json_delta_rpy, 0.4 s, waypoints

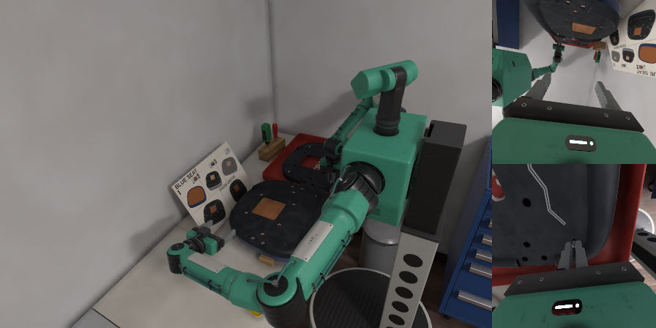R 331 -303 795, 2 -2 -100, -100 0 -2, 8. L 474 424 1039, 0 -96 -26, 100 0 0, 90. Base. Camera -120 1046 1877, 49 -67 -56, -84 -53 -10

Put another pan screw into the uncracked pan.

{"right": {"position": {"x": -0.3, "y": 30.3, "z": 67.5}, "rotation": {"roll": 0.1, "pitch": -0.1, "yaw": 0.0}, "grip": 0.00}, "left": {"position": {"x": -0.4, "y": -0.4, "z": -0.1}}, "base": {"forward": -0.1, "left": -0.2, "turn_left": 0.0}}
